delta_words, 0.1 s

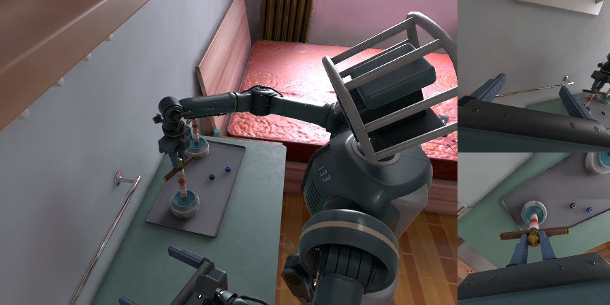R -169 740 764, 0 100 -1, 50 1 86, 23. L -134 532 263, -86 14 49, 51 16 85, 110. Base. Camera 1769, 0 68 74, 100 0 0

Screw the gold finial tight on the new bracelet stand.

R up 3 tipaway 0 close 23 L right 0 B500500500
